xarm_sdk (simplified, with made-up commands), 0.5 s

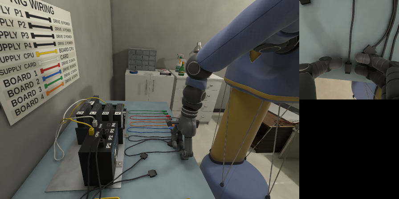R 366 -715 805, 5 -5 -100, -100 -5 -5, 25, tips 0 -25 159, 15 22 160, -15 23 160. Base. Camera 787 -902 1231, -91 9 -41, 7 100 7
arm.set_servo_cartesian([365.8, -714.7, 804.7, -177.2, -3.1, -87.4])
arm.set_gripper_position(139)
arm.move_thumb(0.0, -24.7, 158.7)
arm.move_index(15.2, 22.5, 159.7)
arm.move_middle(-15.2, 23.1, 160.2)
base.move(0.0, 0.0, 0.0)

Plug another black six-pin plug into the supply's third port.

arm.set_servo_cartesian([365.8, -714.9, 802.8, -176.8, -2.9, -87.3])
arm.set_gripper_position(59)
arm.move_thumb(0.0, -18.2, 158.7)
arm.move_index(15.2, 15.4, 160.1)
arm.move_middle(-15.2, 14.5, 160.2)
base.move(0.0, -0.1, 0.0)
